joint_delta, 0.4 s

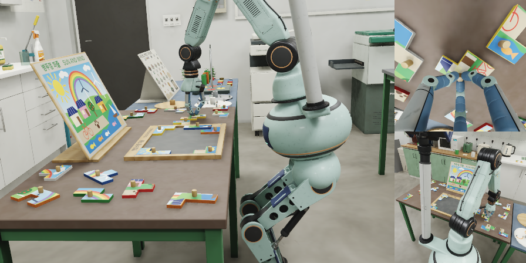R joints 18 17 127 8 25 -28, 335 -115 26, 1 0 -100, 100 7 1, 6, tips 0 -11 146, 10 6 146, -9 6 147. Torso joints 195. Base. Camera 142 1630 402, 10 -96 -26, -99 -9 -6

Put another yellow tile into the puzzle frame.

R502471498493530506494t500515492i481490487m520488486 B500500500
